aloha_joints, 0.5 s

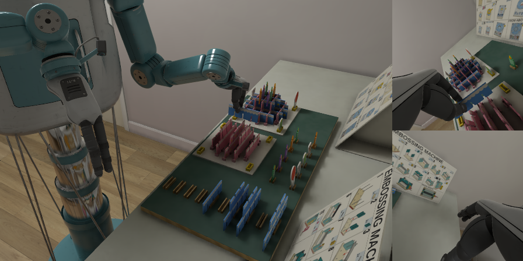R joints 93 12 -93 101 -127 87 -89, 473 19 329, 0 0 -100, 100 0 0, 96, tips 15 -12 123, 21 106 124, 4 106 125. L joints -5 9 27 117 -31 -113 85, 225 512 138, 2 7 -100, 55 -84 -5, 0, tips 15 -40 124, 16 -53 125, 7 -45 63. Torso joints 457. Base. Camera 1008 -53 710, -73 38 -56, 48 88 -3
[-0.094, 0.157, 0.477, 2.038, -0.539, -1.969, 1.481, 0.00, 0.015, -0.040, 0.124, 0.016, -0.053, 0.125, 0.007, -0.045, 0.063, 1.616, 0.205, -1.622, 1.759, -2.221, 1.521, -1.554, 1.00, 0.015, -0.012, 0.123, 0.021, 0.106, 0.124, 0.004, 0.106, 0.125, 0.457, 0.000, 0.000, 0.000]

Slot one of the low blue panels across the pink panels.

[-0.092, 0.138, 0.497, 1.950, -0.548, -1.898, 1.543, 0.00, 0.016, -0.047, 0.122, 0.017, -0.046, 0.122, 0.007, -0.045, 0.063, 1.615, 0.205, -1.622, 1.758, -2.220, 1.521, -1.555, 1.00, 0.015, -0.012, 0.123, 0.021, 0.106, 0.124, 0.004, 0.106, 0.125, 0.457, 0.000, 0.000, 0.000]
